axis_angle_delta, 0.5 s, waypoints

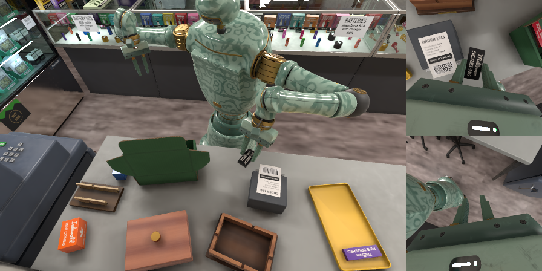R 399 -234 1050, 15 31 -94, 91 -42 0, 26. L 447 363 976, 39 -1 -92, -3 -100 0, 35. Base. Camera 839 537 1601, -45 -44 -78, -64 76 -6

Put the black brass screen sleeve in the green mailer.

right position: 0.0 0.0 0.0; rotation: 0.95 0.01 0.30 0.1
left position: 5.2 -15.6 -0.5; rotation: 0.01 0.00 1.00 21.8; gripper: 3.2
base: 0.0 0.0 0.0
